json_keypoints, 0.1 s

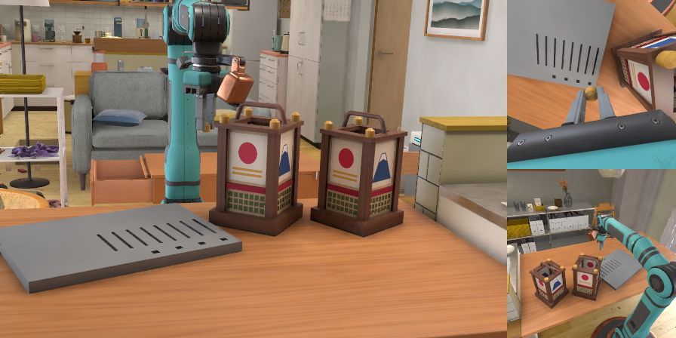R 535 -132 274, 0 -1 -100, -51 86 -1, 21. Camera 1846 -696 519, -86 45 -24, 46 89 3
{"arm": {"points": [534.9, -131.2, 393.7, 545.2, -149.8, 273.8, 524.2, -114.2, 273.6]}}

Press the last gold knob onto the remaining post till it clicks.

{"arm": {"points": [557.6, -69.1, 417.6, 562.7, -77.5, 297.5, 552.5, -60.3, 297.6]}}
